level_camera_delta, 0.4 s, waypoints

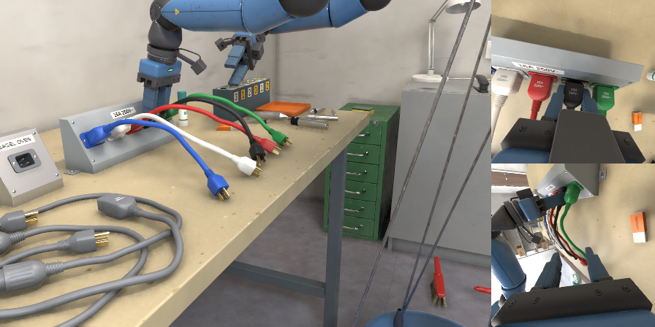R -33 136 1147, -32 52 -79, 12 85 51, 46. L -211 209 1025, -22 97 11, 44 0 90, 34. Camera 291, 0 31 95, 100 1 0

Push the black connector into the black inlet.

R495503502500500499500 L487509506500500501466
